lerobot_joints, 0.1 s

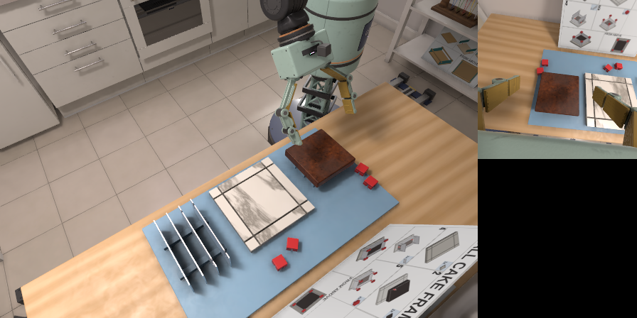R joints 93 39 132 102 34 16, 180 -659 150, 54 -28 -80, -47 -88 -1, 176. Torso joints 221. Base. Camera 273 -1250 793, -32 50 -81, 88 48 -5
{"j1.pos": 93.2, "j2.pos": 39.0, "j3.pos": 131.6, "j4.pos": 102.2, "j5.pos": 34.3, "j6.pos": 15.9, "grip.pos": 100, "t1.pos": 221.2, "forward.pos": 0.0, "left.pos": 0.0, "turn_left.pos": 0.0}

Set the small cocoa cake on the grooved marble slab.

{"j1.pos": 92.4, "j2.pos": 40.4, "j3.pos": 130.7, "j4.pos": 101.3, "j5.pos": 31.6, "j6.pos": 16.2, "grip.pos": 100, "t1.pos": 221.3, "forward.pos": 0.0, "left.pos": -0.1, "turn_left.pos": 0.0}
